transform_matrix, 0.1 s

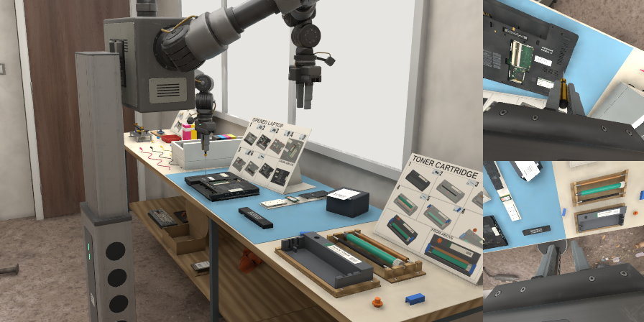R 449 -290 1241, 0 0 -100, 0 -100 0, 30. L 454 457 959, 0 0 -100, -8 100 0, 14. Base. Camera -498 -1609 1457, 47 85 -24, 88 -48 0
right matrix: 1.000 -0.005 0.001 0.449 -0.005 -1.000 -0.001 -0.290 0.001 0.001 -1.000 1.241; gripper: 0.030
left matrix: -0.997 -0.076 0.004 0.454 -0.076 0.997 0.002 0.457 -0.004 0.002 -1.000 0.959; gripper: 0.014
base: 0.000 0.000 0.000

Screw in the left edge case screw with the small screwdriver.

left matrix: -1.000 0.020 0.000 0.455 0.020 1.000 -0.006 0.458 0.000 -0.006 -1.000 0.957; gripper: 0.000
